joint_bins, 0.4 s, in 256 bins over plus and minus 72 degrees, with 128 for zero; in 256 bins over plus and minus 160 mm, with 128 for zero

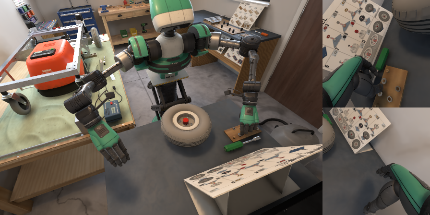R joints 76 65 -44 74 89 -78 -25, 584 -436 193, 0 0 -100, 89 46 0, 95, tips 15 -8 124, 21 102 126, 4 102 125, -12 103 122, -27 100 104. L joints 97 48 -100 91 78 -40 6, 617 155 52, 12 7 -99, -76 65 -5, 13, tips 15 -27 124, 15 -66 125, 6 -44 74, -10 -40 66, -21 -39 59. Torso joints 233. Base. Camera 939 -349 690, -70 20 -69, 34 94 -7

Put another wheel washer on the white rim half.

128 128 128 128 128 128 128 253 128 128 128 128 128 128 128 128 128 128 128 128 128 128 128 126 128 127 128 124 130 131 35 128 128 128 128 128 128 128 128 128 128 128 128 128 128 128 128 128 128 128
